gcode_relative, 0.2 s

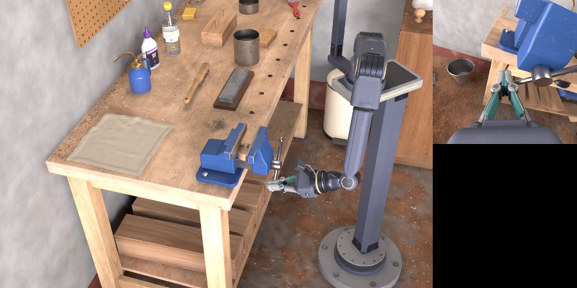R 559 182 14, 66 -66 -34, -58 -75 32, 0. Camera 1144 1165 1119, -30 -71 -64, -90 43 -6

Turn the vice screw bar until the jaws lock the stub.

G91 G1 X-1.3 Y-1.3 Z-2.9 A0.0 B0.0 C0.0 S0.1
